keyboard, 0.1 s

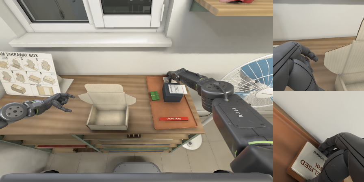R 255 613 596, 0 99 12, -1 -12 99, 63, tips 13 0 105, 18 75 106, 3 76 105, -11 77 102, -23 74 92. L -337 470 290, 66 74 11, 16 0 -99, 48, tips 13 2 104, 12 -81 105, 5 -37 63, -8 -34 55, -18 -32 50. Base. Head 0 52. Camera 1403, 0 78 62, 100 0 0

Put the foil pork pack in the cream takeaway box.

R> r14 x15 L> x1
